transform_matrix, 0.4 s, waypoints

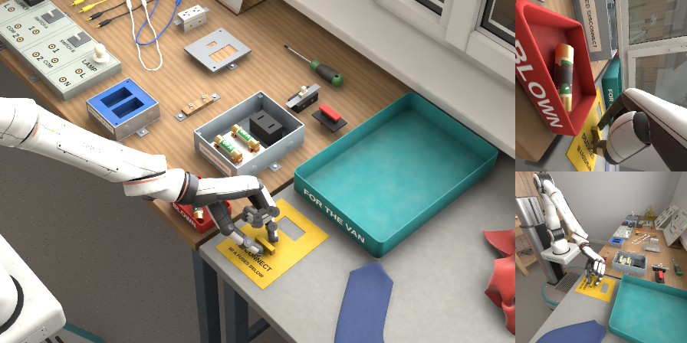R 559 -296 21, 9 -72 -69, 100 4 8, 9, tips 20 45 176, 22 89 178, 9 62 105, -14 58 94, -30 56 85. Base. Camera -127 -1044 1394, 44 49 -75, 75 -67 0
matrix: 0.026 0.996 0.087 0.559 0.697 0.044 -0.716 -0.296 -0.716 0.079 -0.693 0.021; gripper: 0.009; thumb: 0.020 0.045 0.176; index: 0.022 0.089 0.178; middle: 0.009 0.062 0.105; ring: -0.014 0.058 0.094; little: -0.030 0.056 0.085
base: 0.000 0.000 0.000

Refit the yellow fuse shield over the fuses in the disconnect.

matrix: 0.027 0.996 0.087 0.559 0.698 0.044 -0.715 -0.296 -0.715 0.080 -0.694 0.021; gripper: 0.001; thumb: 0.021 0.050 0.177; index: 0.023 0.081 0.179
